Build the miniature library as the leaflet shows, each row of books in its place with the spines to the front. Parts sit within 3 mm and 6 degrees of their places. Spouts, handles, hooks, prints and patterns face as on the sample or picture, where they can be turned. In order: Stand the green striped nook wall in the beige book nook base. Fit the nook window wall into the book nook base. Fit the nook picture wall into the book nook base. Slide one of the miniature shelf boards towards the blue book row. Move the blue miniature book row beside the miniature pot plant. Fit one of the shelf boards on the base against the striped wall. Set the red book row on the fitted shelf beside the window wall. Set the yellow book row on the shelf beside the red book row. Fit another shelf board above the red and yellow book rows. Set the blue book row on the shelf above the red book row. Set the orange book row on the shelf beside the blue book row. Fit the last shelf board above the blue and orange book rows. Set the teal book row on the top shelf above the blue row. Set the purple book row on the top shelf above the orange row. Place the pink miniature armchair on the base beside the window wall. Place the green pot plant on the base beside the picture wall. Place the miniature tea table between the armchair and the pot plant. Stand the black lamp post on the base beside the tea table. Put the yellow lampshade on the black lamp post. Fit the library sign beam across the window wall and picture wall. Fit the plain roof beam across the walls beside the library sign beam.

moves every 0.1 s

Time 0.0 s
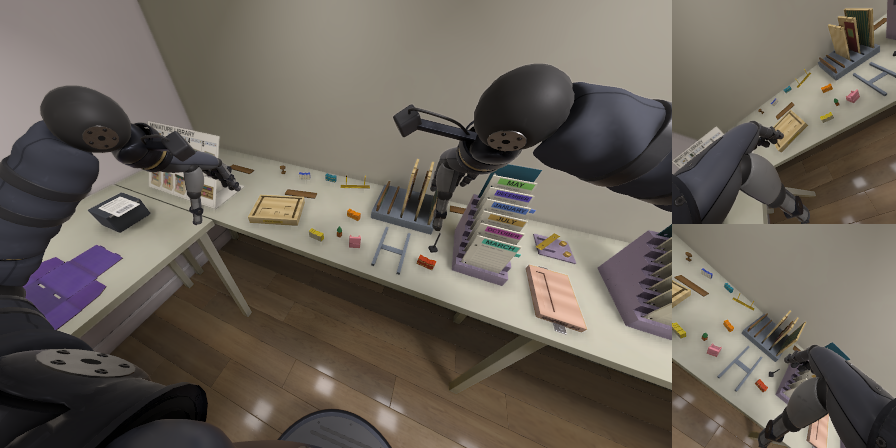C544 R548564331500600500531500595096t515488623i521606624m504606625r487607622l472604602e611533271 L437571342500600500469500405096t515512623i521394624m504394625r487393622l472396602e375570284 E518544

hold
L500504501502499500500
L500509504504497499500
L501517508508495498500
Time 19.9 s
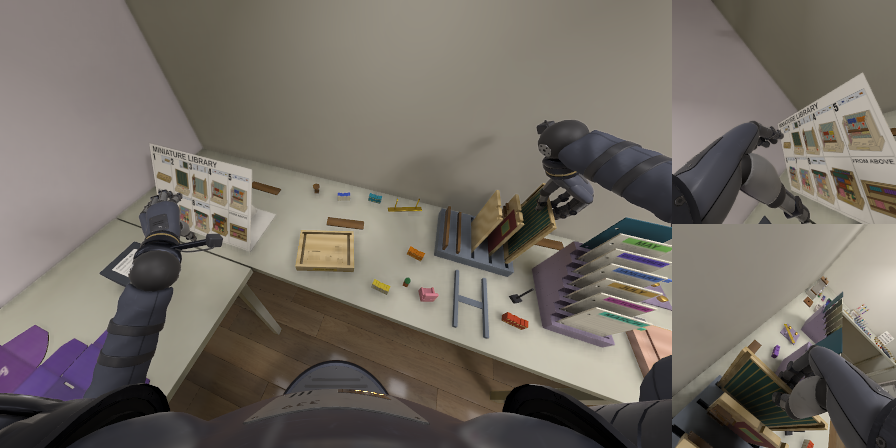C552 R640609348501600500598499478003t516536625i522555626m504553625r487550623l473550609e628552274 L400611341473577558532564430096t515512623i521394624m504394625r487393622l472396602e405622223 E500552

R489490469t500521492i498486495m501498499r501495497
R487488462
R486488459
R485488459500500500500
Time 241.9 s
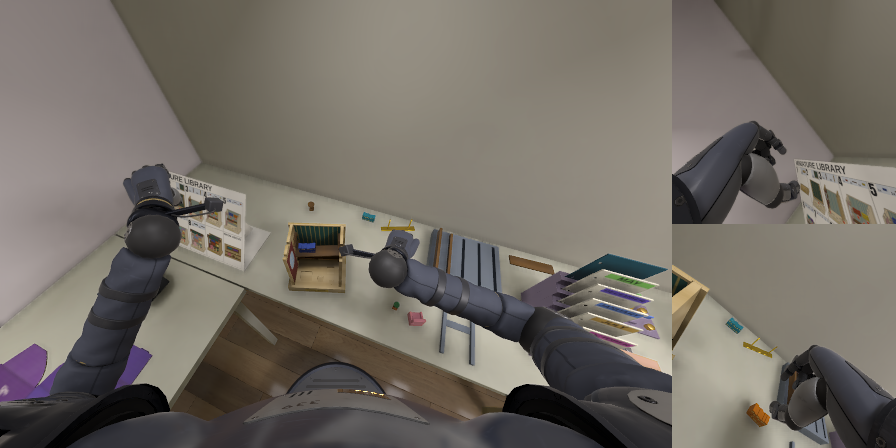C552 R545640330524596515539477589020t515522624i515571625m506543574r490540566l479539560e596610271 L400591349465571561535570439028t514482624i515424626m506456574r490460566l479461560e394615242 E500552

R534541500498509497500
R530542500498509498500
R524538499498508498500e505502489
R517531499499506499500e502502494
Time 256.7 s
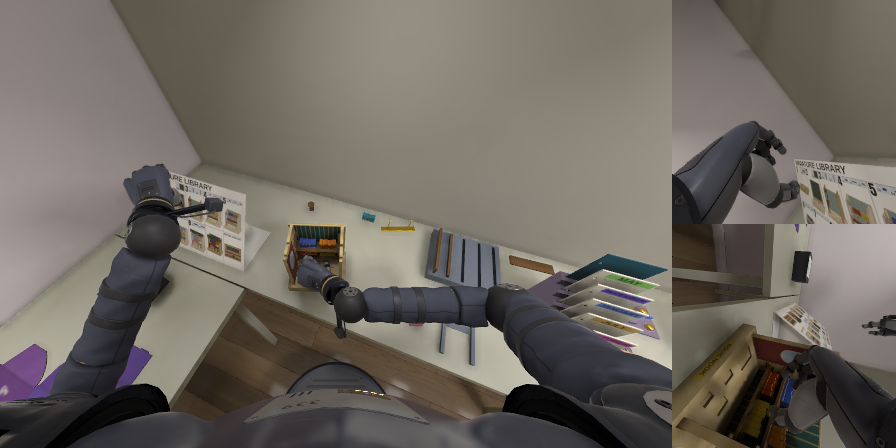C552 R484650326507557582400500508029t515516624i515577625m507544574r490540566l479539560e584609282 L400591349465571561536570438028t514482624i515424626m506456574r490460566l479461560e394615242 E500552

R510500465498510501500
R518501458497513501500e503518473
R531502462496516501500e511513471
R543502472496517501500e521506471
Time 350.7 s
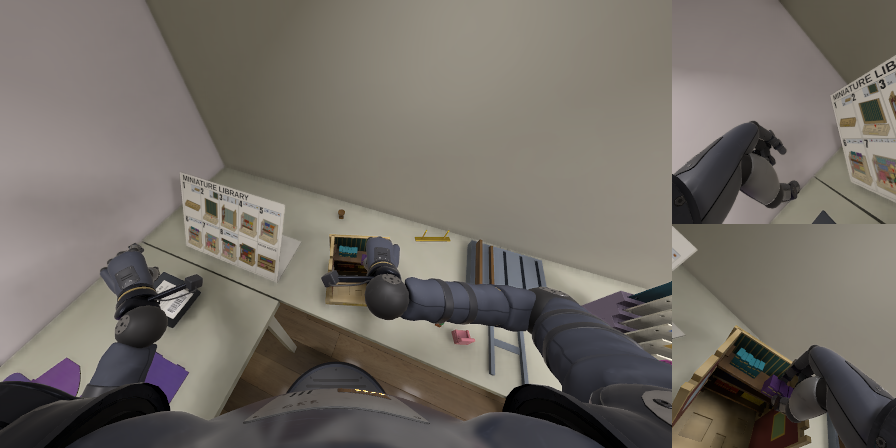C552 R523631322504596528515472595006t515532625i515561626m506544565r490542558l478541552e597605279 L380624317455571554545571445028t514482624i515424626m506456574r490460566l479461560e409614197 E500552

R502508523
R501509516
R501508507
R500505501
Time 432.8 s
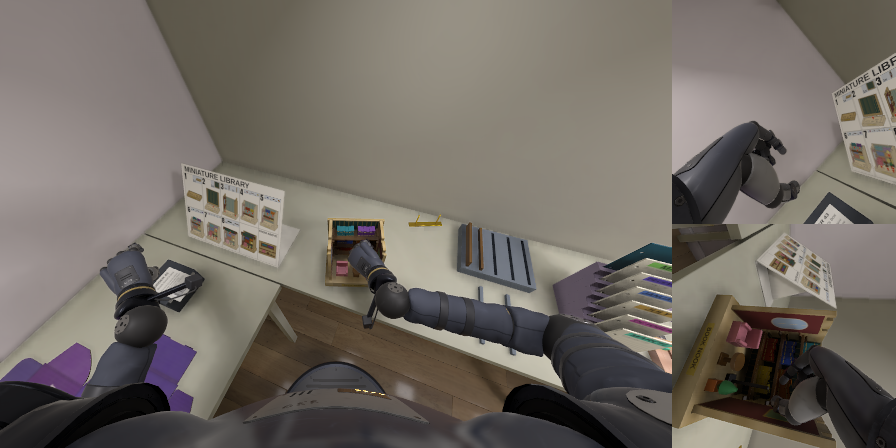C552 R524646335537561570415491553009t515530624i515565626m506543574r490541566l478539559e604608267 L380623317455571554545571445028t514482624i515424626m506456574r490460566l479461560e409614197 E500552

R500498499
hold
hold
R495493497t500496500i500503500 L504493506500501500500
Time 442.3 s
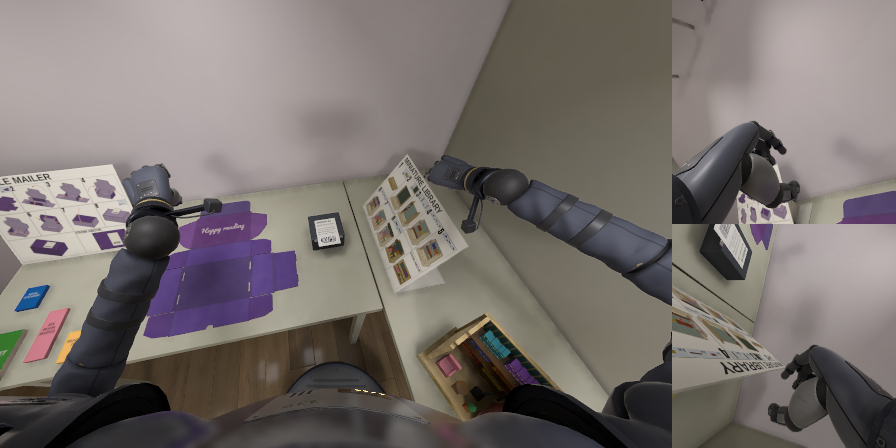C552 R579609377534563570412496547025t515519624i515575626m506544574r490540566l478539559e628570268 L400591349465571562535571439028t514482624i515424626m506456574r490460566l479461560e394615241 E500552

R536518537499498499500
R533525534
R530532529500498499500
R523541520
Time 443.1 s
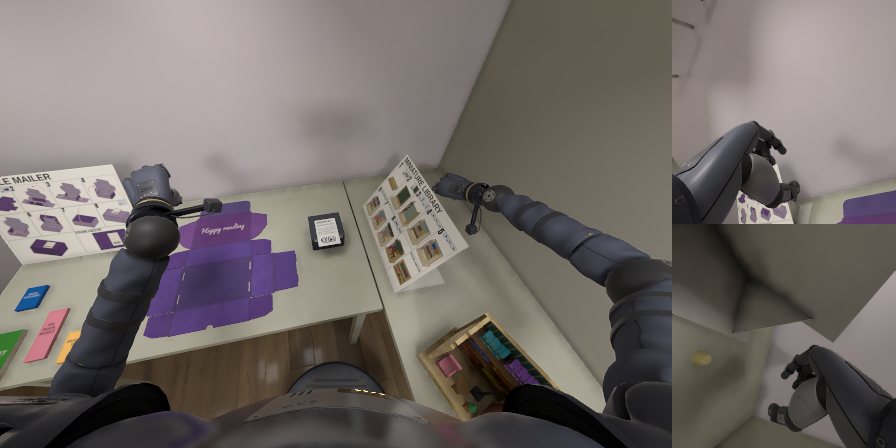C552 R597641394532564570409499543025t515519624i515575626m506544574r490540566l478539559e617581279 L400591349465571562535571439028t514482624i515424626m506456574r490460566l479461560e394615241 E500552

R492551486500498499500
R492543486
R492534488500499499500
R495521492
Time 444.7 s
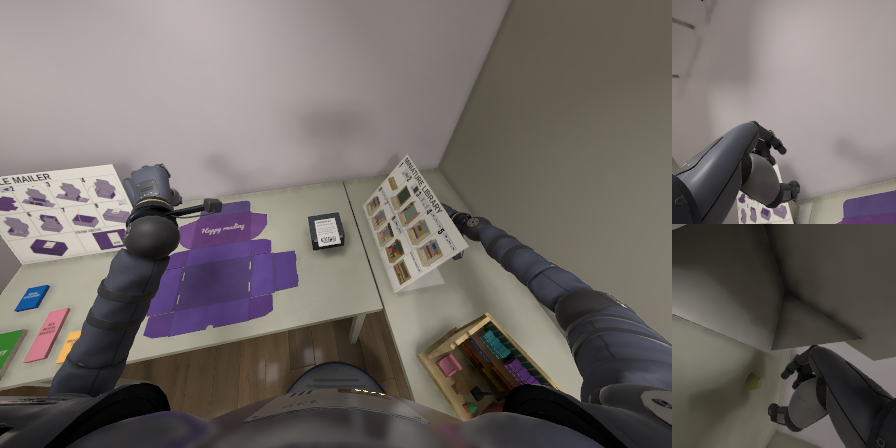C552 R593663388531564570409500541025t515519624i515575626m506544574r490540566l478539559e609597274 L400591349465571562535571439028t514482624i515424626m506456574r490460566l479461560e394615241 E500552

R499506504
R499513507500499500500
R499519505
R500521502
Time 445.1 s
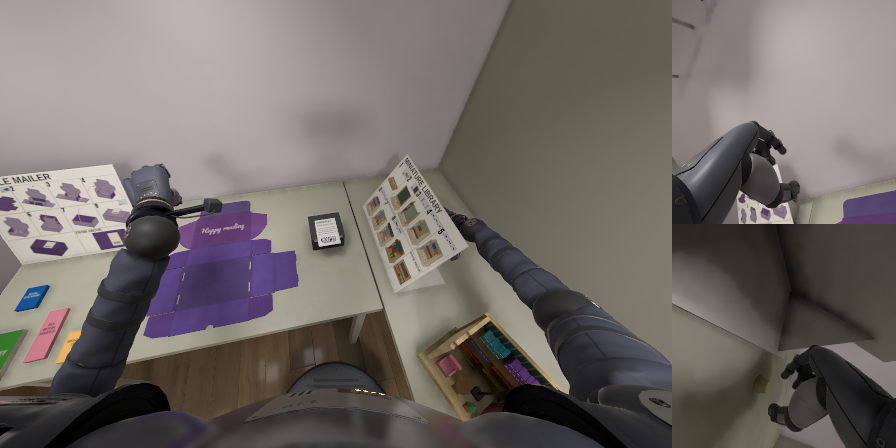C552 R593669390530564570408500540025t515519624i515575626m506544574r490540566l478539559e603602276 L400591349465571562535571439028t514482624i515424626m506456574r490460566l479461560e394615241 E500552

R500520500
R500516500
R500509500
hold
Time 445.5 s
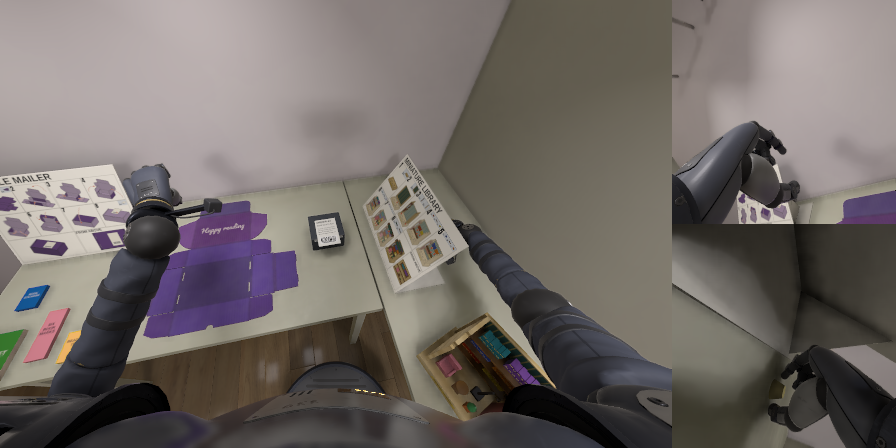C552 R593675390530564570408500540025t515519624i515575626m506544574r490540566l478539559e596606278 L400591349465571562535571439028t514482624i515424626m506456574r490460566l479461560e394615241 E500552

hold
Rt500505500i500495500
Ri500494500
Rt500505500i500494500
Rt500504500i500494500
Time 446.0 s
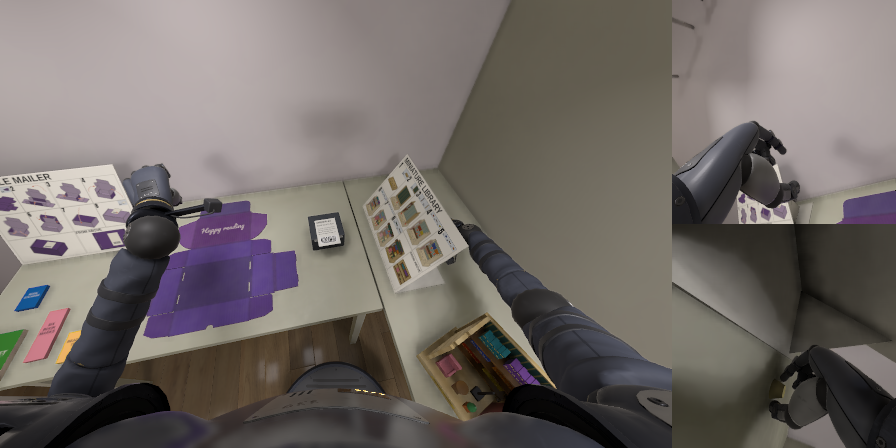C552 R593675390530564570408500540018t515524624i515569626m506544574r490540566l478539559e596606278 L400591349465571562535571439028t514482624i515424626m506456574r490460566l479461560e394615241 E500552

Rt500504500i500494500
Rt500504500i500493500
Rt499504500i500493500
Rt499504500i500493500
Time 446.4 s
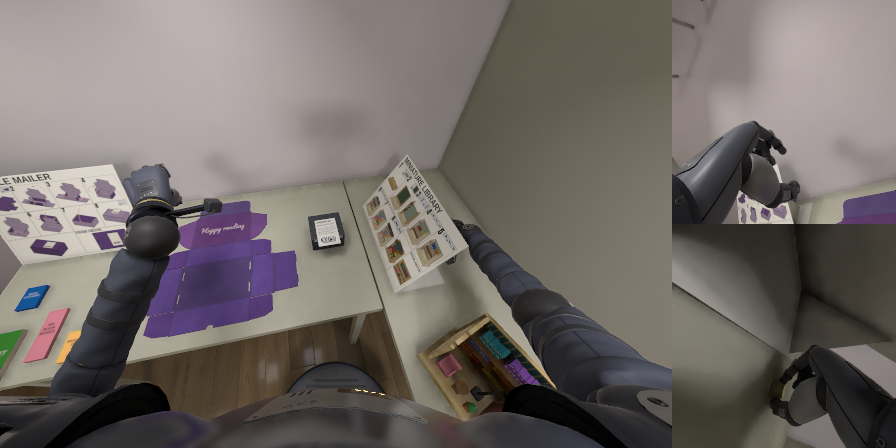C552 R593675390530564570408500540010t515527624i515562626m506544574r490540566l478539559e596606278 L400591349465571562535571439028t514482624i515424626m506456574r490460566l479461560e394615241 E500552

Rt500502499i501496498
Rt501506498i501493497m500500497r500500498l501501498
Rr500500497
Rt501508499m500500497r500500497l501500497
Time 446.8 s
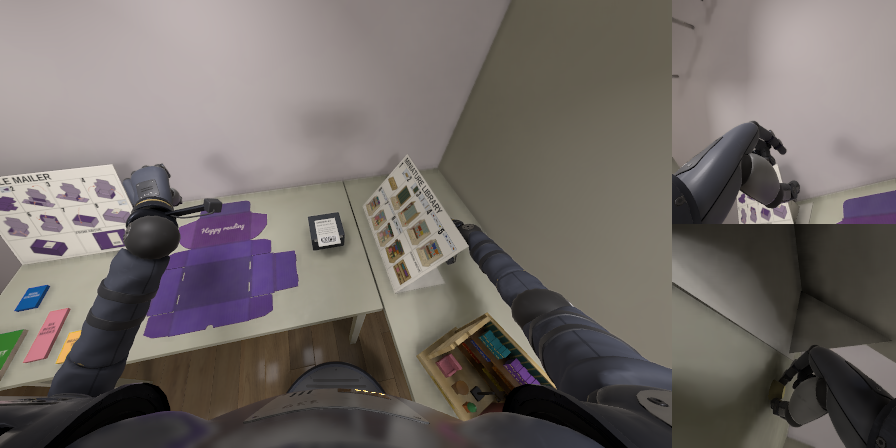C552 R593675390530564570408500540010t515528624i516560625m506544572r490540564l479539558e596606278 L400591349465571562535571439028t514482624i515424626m506456574r490460566l479461560e394615241 E500552

Rt501507499i501494499m500500497r500500497l500500498
hold
Rm500500497r500501497l500501498
hold
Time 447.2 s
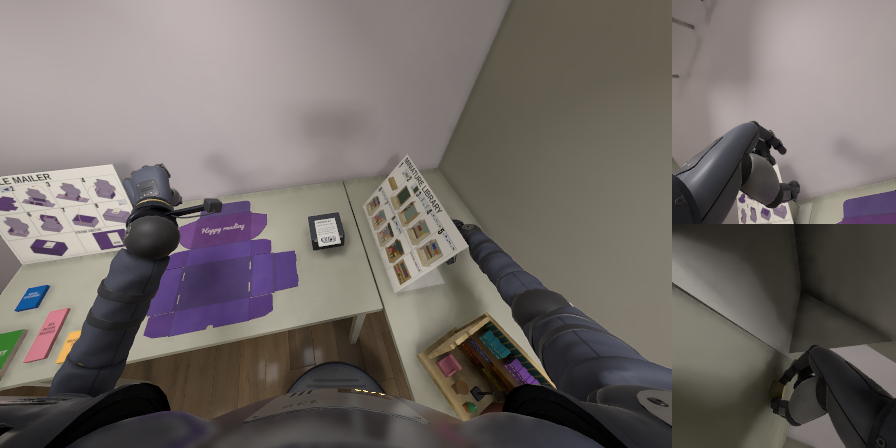C552 R593675390530564570408500540009t515528624i516561626m506544569r490541560l479540555e596606278 L400591349465571562535571439028t514482624i515424626m506456574r490460566l479461560e394615241 E500552

Ri501493498m500500497
hold
R500501500
hold
hold
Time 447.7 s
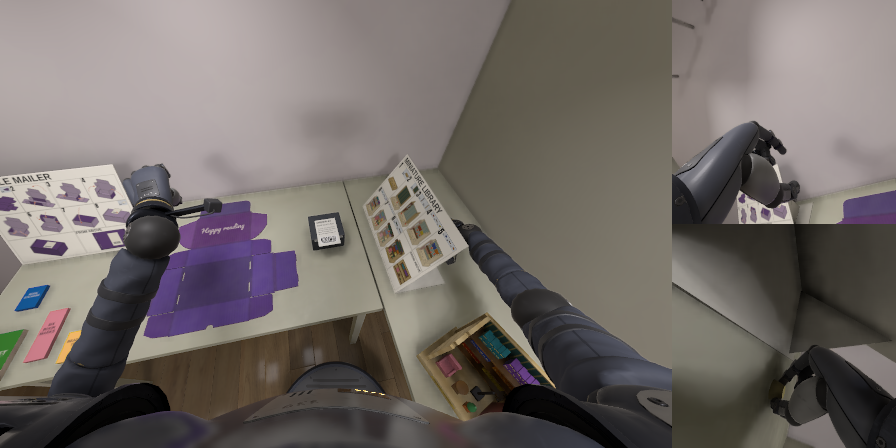C552 R593675390530564570408500540009t515528624i516560626m506544566r490541560l479540554e596606278 L400591349465571562535571439028t514482624i515424626m506456574r490460566l479461560e394615241 E500552

R501490500e514491498
R502478500e525484496
R506463501e533475495
R507453501e536467497
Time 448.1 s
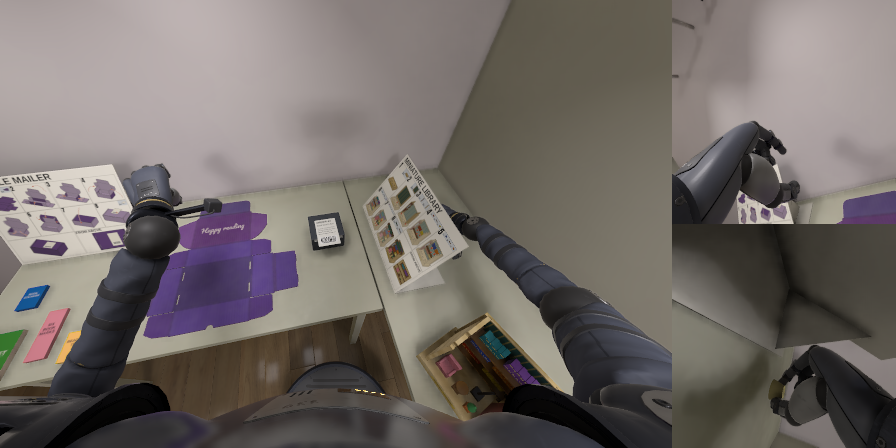C552 R595663390531564570408500540009t515528624i516560626m506544566r490541560l479540554e605600277 L400591349465571562535571439028t514482624i515424626m506456574r490460566l479461560e394615241 E500552

R510446502
R510446502
R511446503499501500500
R511446503
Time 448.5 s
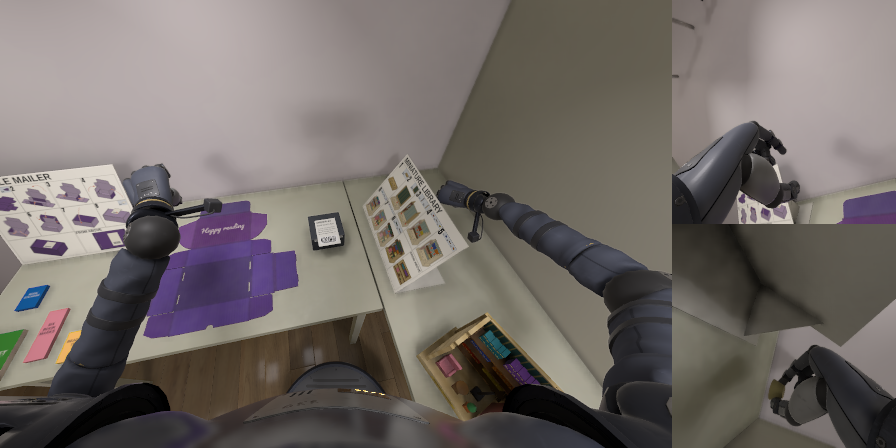C552 R599643391531564570408501540009t515528624i516560626m506544566r490541560l479540554e618582276 L400591349465570562535571439028t514482624i515424626m506456574r490460566l479461560e394615241 E500552

R509445502500502501500
R504445500500503501500e516465495
R491449497500504500500e513467495
R476455492500504500500e508479497
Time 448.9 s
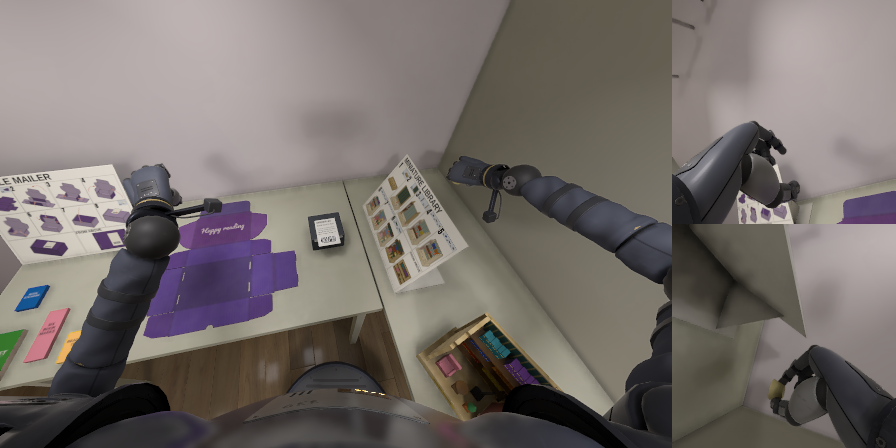C552 R600620391534564569410501544009t515528624i516560626m506544566r490541560l479540554e625568275 L400591349465570562535571439028t514482624i515424626m506456574r490460566l479461560e394615241 E500552

R463464488500504501500
R456470487500504501500
R454472486500504501500
R453473486500504500500
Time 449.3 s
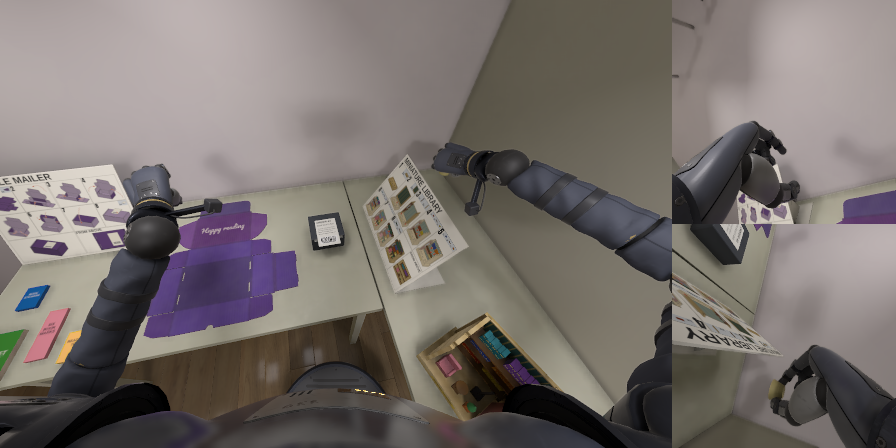C552 R580604384538564567413500549009t515528624i516560626m506544566r490541560l479540554e626567274 L400591349465571562535571439028t514482624i515424626m506456574r490460566l479461560e394615241 E500552

R453473485500504500500
R453473485500504500500
R453473485500504501500
R453473486500504501500
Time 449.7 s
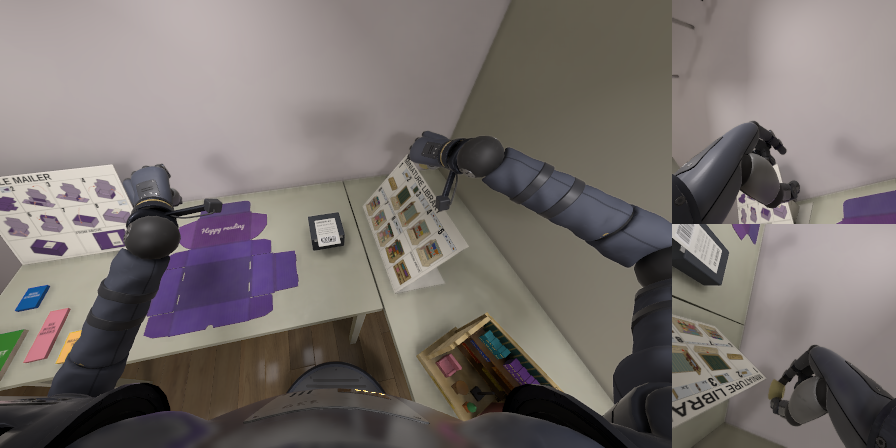C552 R560593378541564564416499554009t515528624i516560626m506544566r490541560l479540554e621568281 L400591349465571562535571439028t514482624i515424626m506456574r490460566l479461560e394615241 E500552

R453473486500504500500e478497528
R453473485500503500500e476494529
R453474485500503500500
R453474485500504500500
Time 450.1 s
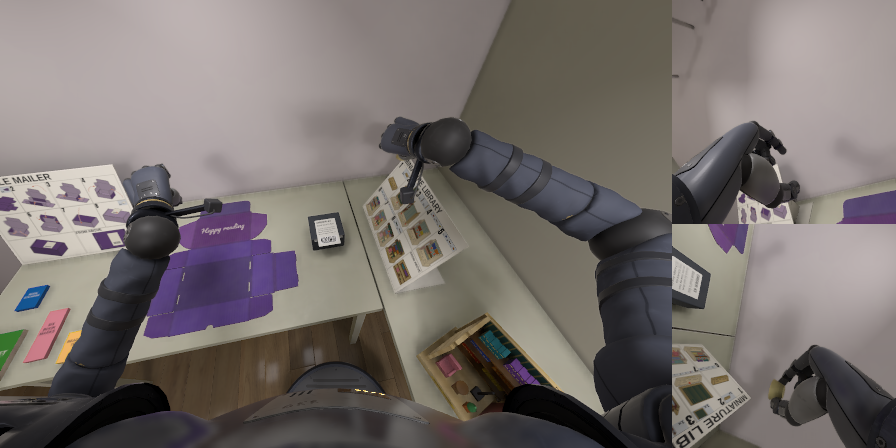C552 R539581371544564562419499559009t515528624i516560626m506544566r490541560l479540554e610567294 L400591349465571562535571439028t514482624i515424626m506456574r490460566l479461560e394615241 E500552

R453473485500504500500
R453473485500504500500
R452476484500504499500
R453484483500504499500
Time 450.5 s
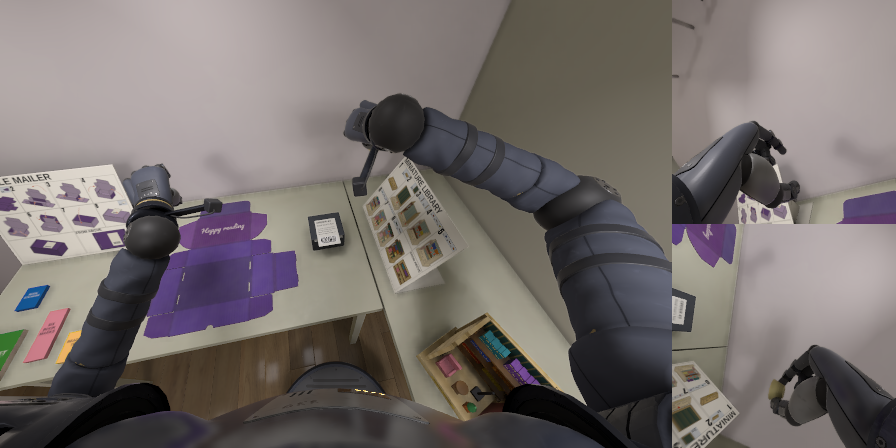C552 R519570365548564560423499563009t515528624i516560626m506544566r490541560l479540554e592563307 L400591349465571562535571439028t514482624i515424626m506456574r490460566l479461560e394615241 E500552

R464509483500503500500e467500514
R478534484500503500500
R490549486500504500500
R497553488500504501500
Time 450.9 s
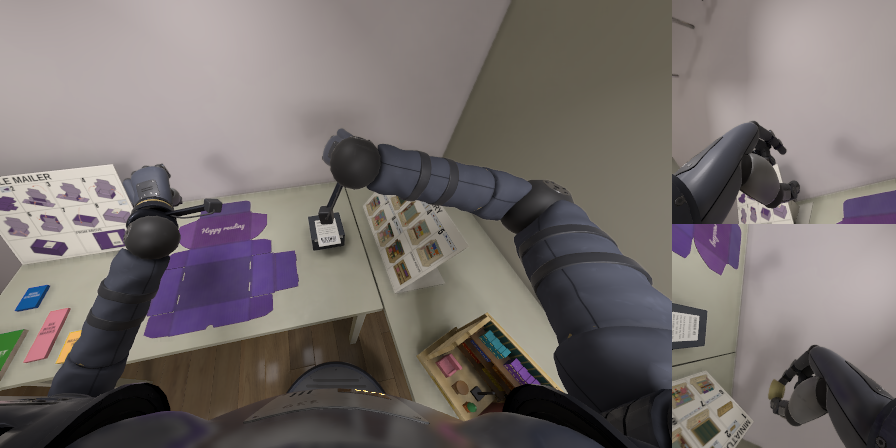C552 R510585358552564557426499568009t515528624i516560626m506544566r490541560l479540554e582567310 L400591349465571562535571439028t514482624i515424626m506456574r490460566l479461560e394615241 E500552

R498555488500503501500
R497554488500503500500e498526492
R497546490500503500500
R499537493500503500500
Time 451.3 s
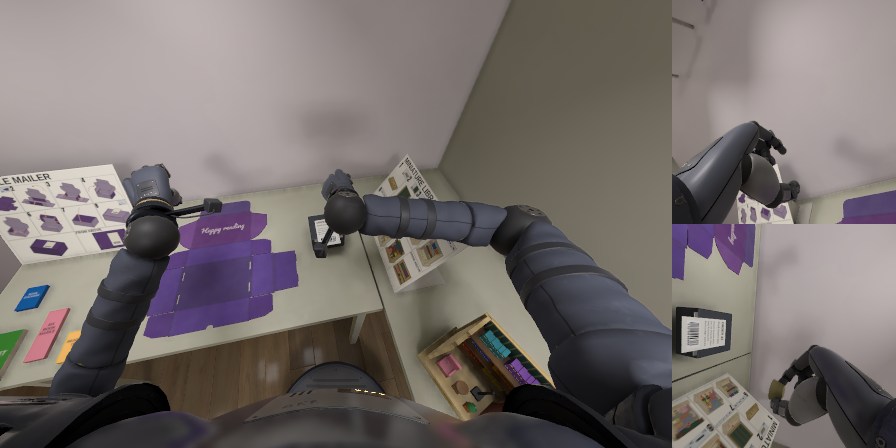C552 R509606354554564555430498571009t515528624i516560626m506544566r490541560l479540554e581579307 L400591349465571562535571439028t514482624i515424626m506456574r490460566l479461560e394615241 E500552

R500524495
R500513497
R500505498
hold
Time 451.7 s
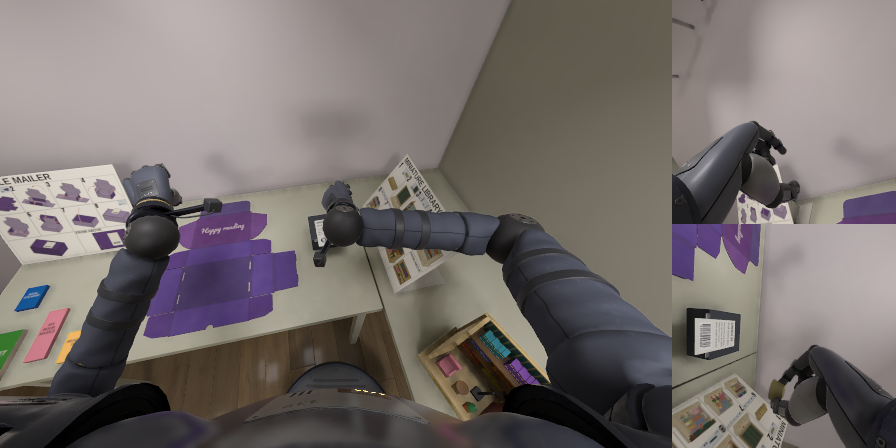C552 R509612352554564554430499572009t515528624i516560626m506544566r490541560l479540554e580583305 L400591349465571562535571439028t514482624i515424626m506456574r490460566l479461560e394615241 E500552

hold
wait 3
R500500500 B499500498
B495500490
B490500479
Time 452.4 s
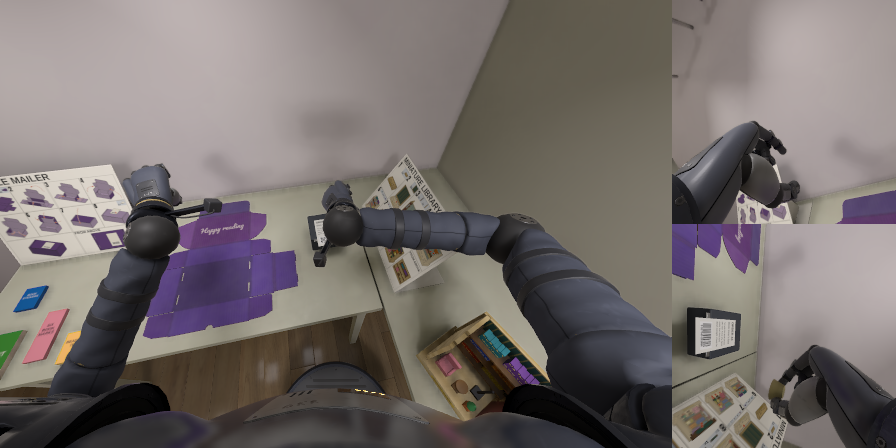C552 R509612352554564554430499572009t515528624i516560626m506544566r490541560l479540554e580583305 L400591349465571562535571438028t514482624i515424626m506456574r490460566l479461560e394615241 E500552

B485500467
R502499498 L502498498 B481501456
L502499499 B476501446
R502499499 L502499500 B472502439
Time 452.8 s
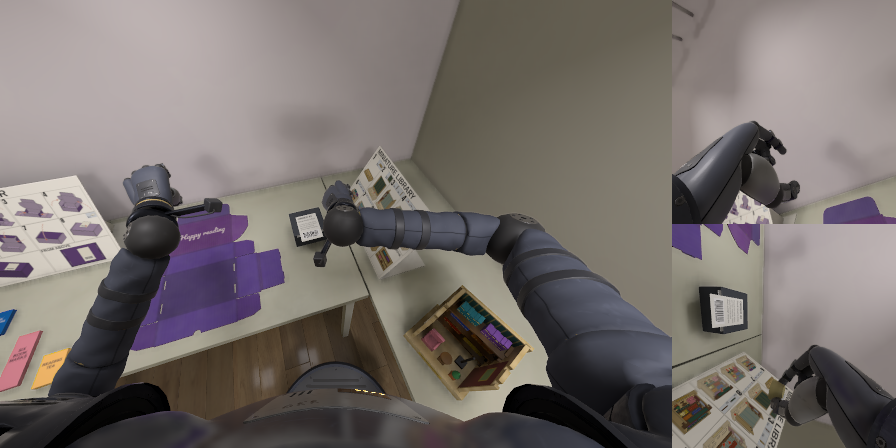C552 R509612352554564554430499572009t515528624i516560626m506544566r490541560l479540554e580583305 L400591349465571562535571439028t514482624i515424626m506456574r490460566l479461560e394615241 E500552

R501499499501501500500 B469502433
B467502428
R500500499500500500500 L500500499 B465503424
R500500499 B464503420
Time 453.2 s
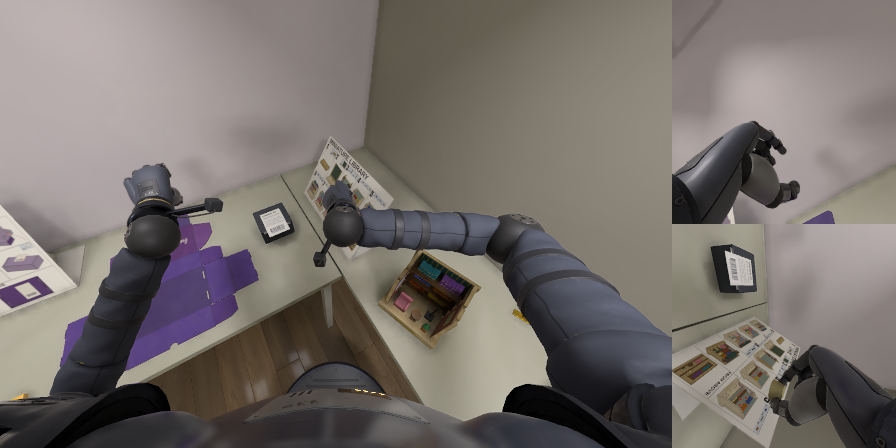C552 R510612352555564554431498572009t515528624i516560626m506544566r490541560l479540554e580583305 L400591349465571562535571439028t514482624i515424626m506456574r490460566l479461560e394615242 E500552

L501500500 B463503420
B464503423
B465503424
Rt502507498i501494498l500500499 B467503428
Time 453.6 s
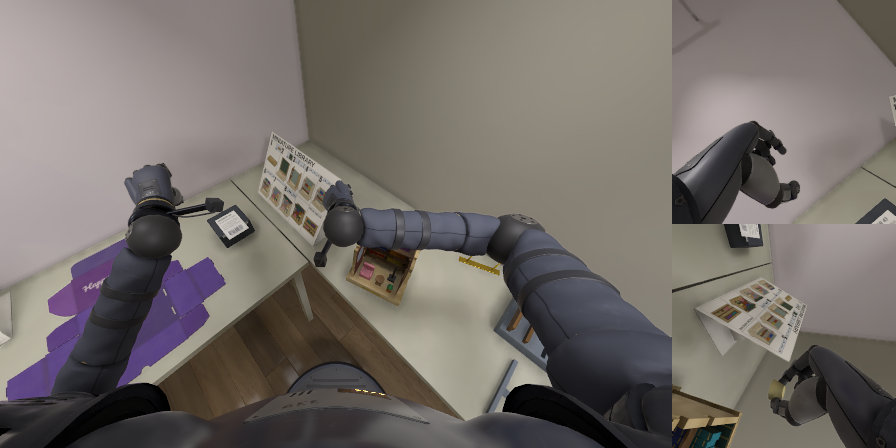C552 R510612352555564554431498572009t515528624i516560626m506544566r490541560l479540554e580583305 L401591350465570562535571439028t514482624i515424626m506456574r490460566l479461560e394615242 E500552

B469502434
L499500500 B472502442
B475502449
L498501500 B480501457
